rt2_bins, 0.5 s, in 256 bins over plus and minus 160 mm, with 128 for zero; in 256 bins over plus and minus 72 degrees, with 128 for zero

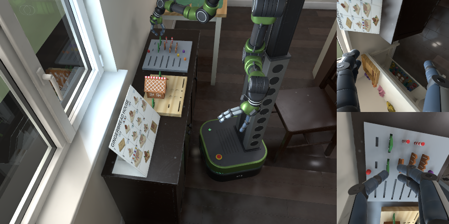R 458 -588 945, -9 2 -100, -99 9 9, 17, tips 0 -17 146, 12 17 147, -12 16 147. L 250 448 1091, 68 10 -73, -74 9 -67, 126, tips 0 75 145, 12 -74 147, -12 -74 147. Base. Camera 632 1220 2161, -7 -65 -76, -98 17 -5

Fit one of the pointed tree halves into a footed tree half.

0 124 105 114 128 129 114 222 128 128 128 128 128 128 128 128 128 128 128 128 128 128 128 0 128 128 128 128 128 128 128 128 128 128 128 128
